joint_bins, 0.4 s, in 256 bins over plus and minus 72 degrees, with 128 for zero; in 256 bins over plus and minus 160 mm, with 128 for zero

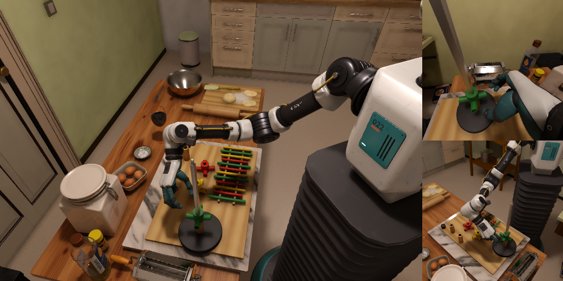R joints 22 30 82 75 -87 -18, 482 -268 929, -29 49 -82, 86 51 1, 50, tips 15 14 125, 24 80 126, 6 79 125, -10 41 63, -22 40 57. Torso joints 432. Base. Camera 573 282 1712, -24 -69 -69, -93 36 -3

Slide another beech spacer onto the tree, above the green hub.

114 149 128 140 156 141 135 128 128 128 128 128 128 128 128 128 128 127 129 128 128 129 128 128 128 128
